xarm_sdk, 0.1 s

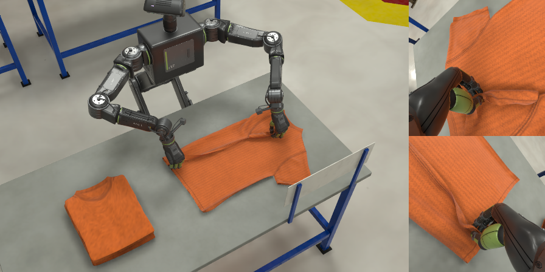R 480 -241 31, -32 -6 -95, 93 20 -32, 1, tips 16 43 122, 21 60 125, 4 58 124, -13 56 122, -28 57 109. L 573 246 30, -33 -3 -94, -94 -8 33, 1, tips 16 -41 123, 22 -57 125, 4 -58 125, -13 -53 121, -28 -55 109. Base. Camera 1654 -742 1721, -56 31 -77, 50 86 -1
right.set_servo_cartesian([480.4, -241.0, 31.0, -161.2, -0.4, 101.9])
right.set_gripper_position(10)
right.move_thumb(16.5, 42.8, 122.3)
right.move_index(21.1, 59.7, 125.4)
right.move_middle(3.9, 58.1, 124.3)
right.move_ring(-12.7, 55.8, 122.1)
right.move_little(-27.9, 56.9, 109.0)
left.set_servo_cartesian([573.4, 246.1, 29.9, 160.7, -0.1, -85.0])
left.set_gripper_position(12)
left.move_thumb(15.6, -41.4, 122.6)
left.move_index(21.7, -57.4, 125.2)
left.move_middle(4.2, -58.0, 124.6)
left.move_ring(-12.7, -53.2, 121.5)
left.move_little(-27.9, -55.1, 109.5)
base.move(0.0, 0.0, 0.0)

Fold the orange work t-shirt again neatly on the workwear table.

right.set_servo_cartesian([486.6, -241.0, 31.8, -162.1, -0.3, 101.5])
right.set_gripper_position(19)
right.move_thumb(15.5, 37.8, 122.3)
right.move_index(21.1, 59.7, 124.4)
right.move_middle(3.9, 61.1, 124.3)
right.move_ring(-12.7, 60.8, 122.1)
right.move_little(-27.9, 62.9, 108.9)
left.set_servo_cartesian([579.7, 246.0, 29.7, 161.7, -0.4, -85.0])
left.set_gripper_position(25)
left.move_thumb(15.6, -37.4, 122.6)
left.move_index(20.7, -59.4, 124.2)
left.move_middle(4.2, -61.0, 124.6)
left.move_ring(-12.7, -60.2, 121.5)
left.move_little(-27.9, -62.1, 109.5)
